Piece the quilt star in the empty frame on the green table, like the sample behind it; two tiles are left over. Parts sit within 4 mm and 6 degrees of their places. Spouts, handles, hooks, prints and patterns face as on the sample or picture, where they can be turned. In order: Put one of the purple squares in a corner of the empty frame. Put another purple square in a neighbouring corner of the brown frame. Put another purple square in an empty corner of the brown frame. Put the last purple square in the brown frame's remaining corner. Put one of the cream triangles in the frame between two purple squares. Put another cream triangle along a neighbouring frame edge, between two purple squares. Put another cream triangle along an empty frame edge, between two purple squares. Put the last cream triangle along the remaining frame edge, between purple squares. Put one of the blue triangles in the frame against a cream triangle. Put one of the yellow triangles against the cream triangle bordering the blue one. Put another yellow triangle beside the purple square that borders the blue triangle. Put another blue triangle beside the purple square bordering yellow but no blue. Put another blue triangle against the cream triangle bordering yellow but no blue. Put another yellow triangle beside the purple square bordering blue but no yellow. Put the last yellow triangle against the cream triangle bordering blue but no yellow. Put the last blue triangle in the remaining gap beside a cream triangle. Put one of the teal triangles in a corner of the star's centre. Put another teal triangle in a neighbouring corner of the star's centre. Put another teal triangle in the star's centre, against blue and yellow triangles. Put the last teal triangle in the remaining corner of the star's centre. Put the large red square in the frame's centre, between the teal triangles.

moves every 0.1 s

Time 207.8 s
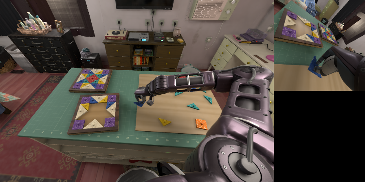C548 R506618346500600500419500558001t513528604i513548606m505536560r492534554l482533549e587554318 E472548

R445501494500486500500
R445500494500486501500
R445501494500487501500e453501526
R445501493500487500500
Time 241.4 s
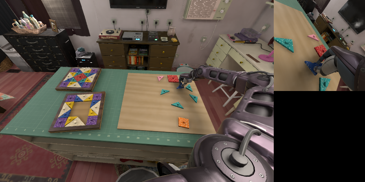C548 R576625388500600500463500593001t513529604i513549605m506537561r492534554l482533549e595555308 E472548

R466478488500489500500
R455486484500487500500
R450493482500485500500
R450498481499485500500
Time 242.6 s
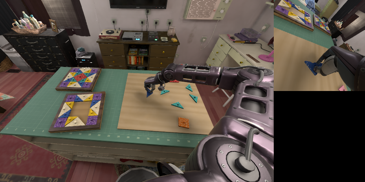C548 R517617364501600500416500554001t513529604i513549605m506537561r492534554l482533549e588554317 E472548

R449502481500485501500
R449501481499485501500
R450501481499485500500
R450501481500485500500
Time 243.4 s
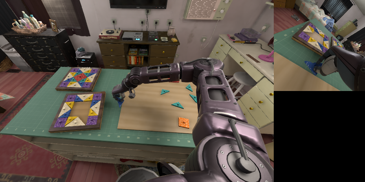C548 R474617347500600500401500514001t513529604i513549605m506537561r492534554l482533549e560557334 E472548

R449501481499485500500
R450501481499485500500e453502509
R449502481500485501500e450502506
R449502481500485501500e450504502
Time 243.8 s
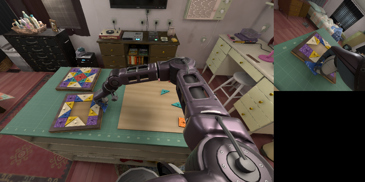C548 R453617338500600500400501492001t513529604i513549605m506537561r492534554l482533549e540559337 E472548

R449504481500486500500e449508498
R452506483500487500500e448507495
R460510486500489501500
R469512489500491501500
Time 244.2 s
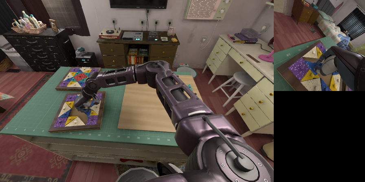C548 R433619330501600500404501473001t513529604i513549605m506537561r492534554l482533549e520562336 E472548

R482512494
R492509499
R498507501
hold
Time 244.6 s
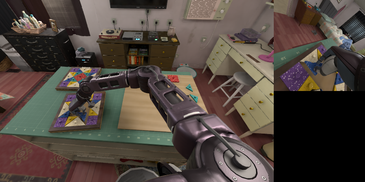C548 R428623328500600500405500469001t513529604i513549605m506537561r492534554l482533549e514566334 E472548

R501503502
hold
hold
R500500501
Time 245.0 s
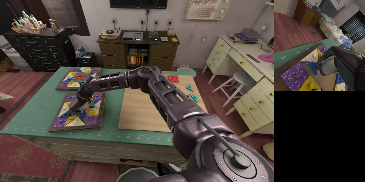C548 R428623328500600500405500469001t513529604i513549605m506537561r492534554l482533549e514566333 E472548

hold
hold
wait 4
R500504502500498500500
R499507502500497500500
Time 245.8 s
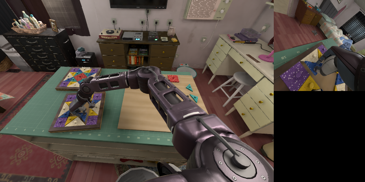C548 R428624328500600500405500468001t513529604i513549605m506537561r492534554l482533549e514566333 E472548

R499509501500497500500
R500509501500497500500
R500509501t500503500i500498500
R501508500
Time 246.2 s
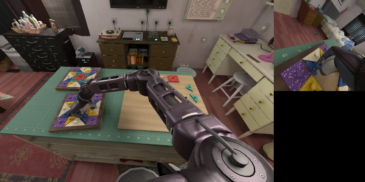C548 R427627328500600500407500464001t513529604i513549605m506536561r492534554l482533549e513569332 E472548

R502507497
R503505495
R502505497
R501505500
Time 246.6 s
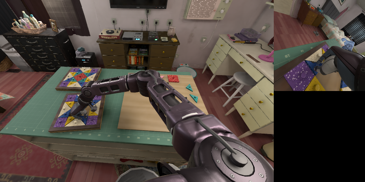C548 R428629326500600500406500465001t513530605i513549605m506536560r492534554l482533549e513570332 E472548

R501505501
hold
hold
hold
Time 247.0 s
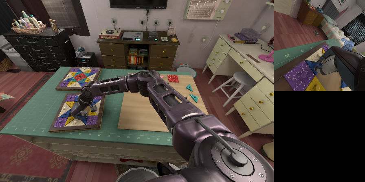C548 R428629326500600500406500465001t513529605i513549605m506536560r492534554l482533549e513570332 E472548

Rt500501500i500499500
R501503501t500501500i500499500
Rt500498500i500502500
Rt500496500i499504500
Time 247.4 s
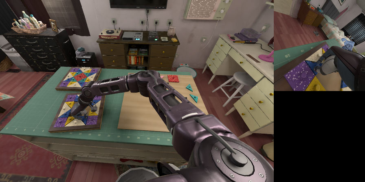C548 R428629326500600500407500465003t512528605i513551606m506536561r492534554l482533549e513570332 E472548

R500502501t500489500i499511500r500500501
R501499501t501488499i500511499m500500501l500500501
R502492502500501500500t501489499i500511499r500500501
R505484505500503500500t500497500i500504500m500500502r500500501
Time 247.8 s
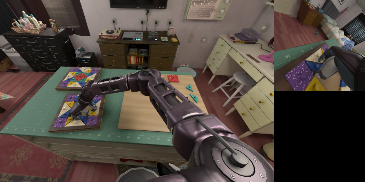C548 R429627326500600501406500465020t513517604i513562605m506536561r492534555l482533550e514569333 E472548

R515481511499509500500t500501500i500499500e517479509
R527481518499515500500e530477511
R535486523500518500500i500498500
R537491524500519500500l501500500
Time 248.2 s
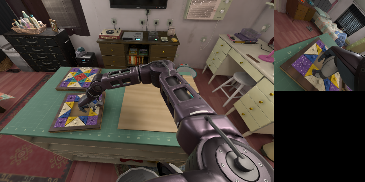C548 R440620333500600500401500486017t513518604i513560605m506536563r492534555l482533550e525561337 E472548

R537496524500520500500
R537498524500520500500
R539499524499520500500
R540500523499520500500
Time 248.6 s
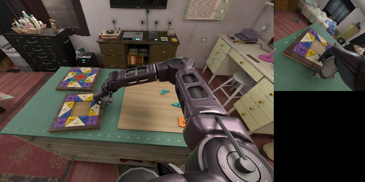C548 R456618343500600500401500515017t513518604i513560605m506536563r492534555l482533550e542559337 E472548

R540501522500520500500e536496495
R540502521500520500500
R540502521500520500500
R541501520499520499500
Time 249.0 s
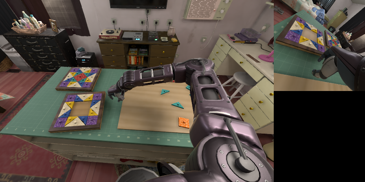C548 R472619351499600500410499543017t513518604i513560605m506536563r492534555l482533550e557558335 E472548

R541501518499519499500
R542501517500519500500
R543502515500520500500
R543502514500520500500
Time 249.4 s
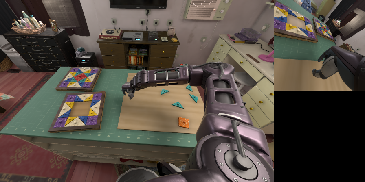C548 R488619356500600500423500564017t513518604i513560605m506536563r492534555l482533550e570559329 E472548

R543501512500520500500e528494484
R544502509500520499500
R545501507500520499500
R545501506499520500500
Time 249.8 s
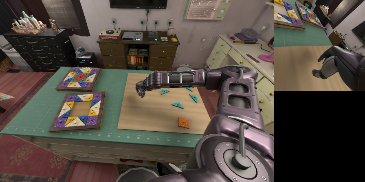C548 R508619360500600500448500585017t513518604i513560605m506536563r492534555l482533550e582557322 E472548

R544501504500519500500
R544502502500519500500
R544502499500520500500
R544501498500520500500
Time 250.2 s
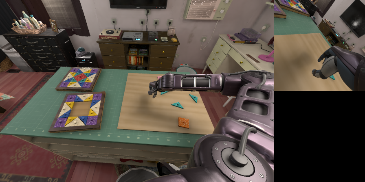C548 R524619360499600500470499596017t513518604i513560605m506536563r492534555l482533550e591556313 E472548

R545501496499520499500
R544502494499520500500
R544503493500520500500
R543504492500519500500
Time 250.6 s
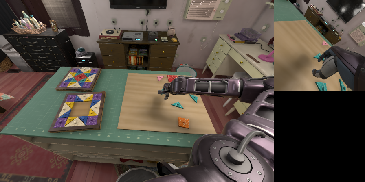C548 R545619357499600500503500600017t513518604i513560605m506536563r492534555l482533550e599553303 E472548

R543505491500520499500
R543509491499520499500
R537514492499517500500
R530517494500513500500
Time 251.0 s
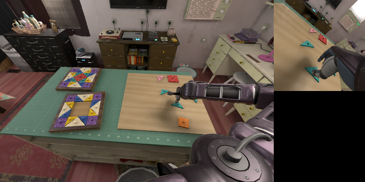C548 R561623353499600500528500596017t513518604i513560605m506536563r492534555l482533550e604550295 E472548

R518516496500508500500
R508512499
R502508501
R501505502
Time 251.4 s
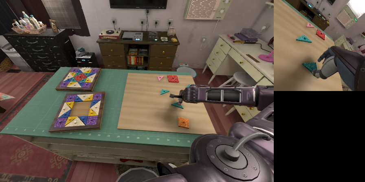C548 R564627352499600500533500594017t513518604i513560605m506536563r492534555l482533550e604550295 E472548

hold
hold
hold
R500507501t500504500i500496500
R500513501499500499500
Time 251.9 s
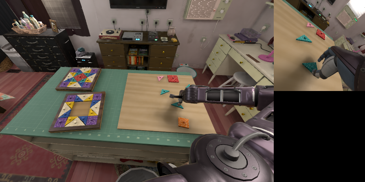C548 R565628352499600500533500595016t513519604i513559605m506536563r492534555l482533550e604551295 E472548

R501514501i500496500
R501510501t500503500i500496500
Rt499503500i500496500
R500502501t499503500i500496500
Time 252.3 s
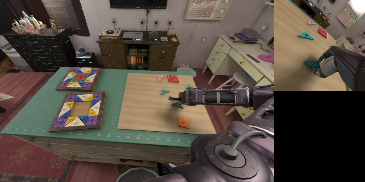C548 R565632352500600500533500595009t513523604i513554605m506536563r492534555l482533550e603552297 E472548

Rt499503500i500496500
Rt500503500i500496500
Rt500503500i500495500
R500501501t500504500i500495500
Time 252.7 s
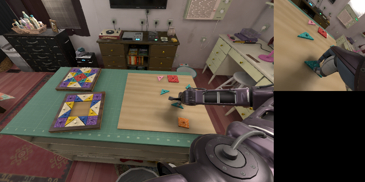C548 R565632352500600500533500594004t512527604i513551605m506536563r492534555l482533550e603552297 E472548

R501500501i500499500
R501498501t500501500i500497499
R500492502m500500499
R498484502t500501500i500496499m500500498r500500499l500500499
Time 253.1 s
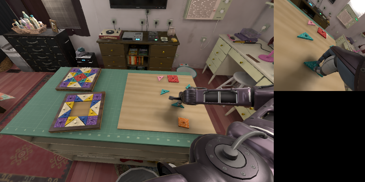C548 R565631352500600499533500594002t512528604i513549606m506536563r492534555l482533550e603551296 E472548

R489476504500497500500
R477472506500493500500i500498500
R461477509500489500500t500503499
R451486511500487500500
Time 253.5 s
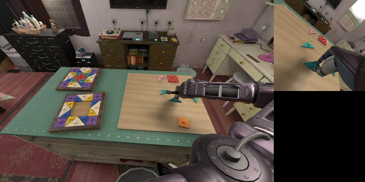C548 R555619354500600500524500597001t512528605i513548606m506536561r492534554l482533549e603551298 E472548

R445494513500487500500t501503499i501497499
R444498512500487500500
R444500510500487500500e472509535
R445501510500486501500r500500499e469506533
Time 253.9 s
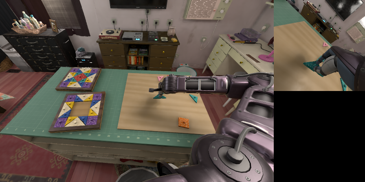C548 R532617358501600500505500600000t513529604i514547606m506536561r492534554l482533549e592556312 E472548

R444501509500486501500
R444502508500486500500
R443501507500486500500
R444501506500487500500
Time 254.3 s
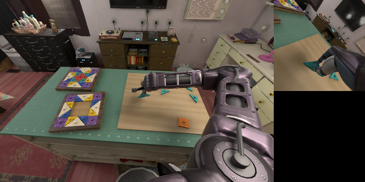C548 R508617361501600500485500599000t513529604i514547606m506536561r492534553l482533549e577559325 E472548

R443501504500487501500e458502523
R443501503500486501500
R443501502500486500500
R444501500500487501500
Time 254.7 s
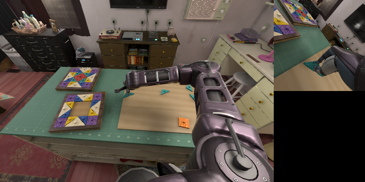C548 R485617362501600500466500594000t513529604i514547606m506536561r492534553l482533549e559560334 E472548

R443501499500487501500
R444501497500486500500
R444501496500486500500e453499506
R443501495500486501500
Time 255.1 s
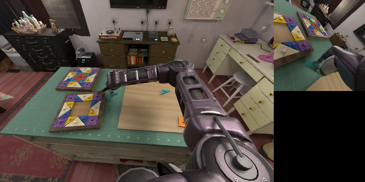C548 R461617360501600500448501585000t513529604i514547606m506536561r492534553l482533549e540561337 E472548

R444501495500487501500
R445501493500487501500
R445501492500487501500
R444502492500486500500e450501489
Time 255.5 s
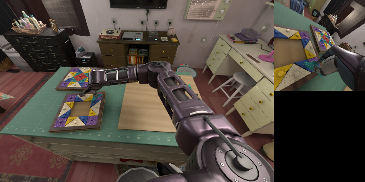C548 R440617357501600500435501576000t513529604i514547606m506536561r492534553l482533549e520563336 E472548

R444504491500486500500e450501485
R447506491501487501500e451502482
R455510493501489501500
R464512495500492501500
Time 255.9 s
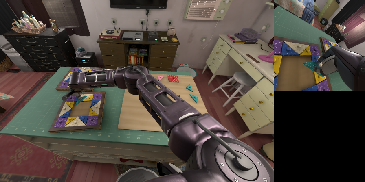C548 R417618353501600500421500562000t513529604i514547606m506536561r492534553l482533549e500564328 E472548

R478513497500496501500
R490511499
R498507502
R500505502500500500500
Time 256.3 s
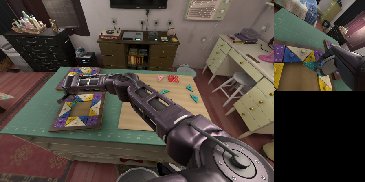C548 R409623351500600500418500557000t513529604i514547606m506536561r492534553l482533549e494567324 E472548

hold
hold
R500501502
hold
hold
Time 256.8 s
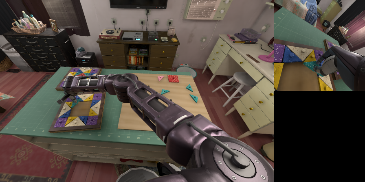C548 R409623351500600500418500557000t513529604i514547606m506536561r492534553l482533549e493567323 E472548

R500504502500503500500
R500507503500506500500
R500509503500507500500
R500509503500506500500
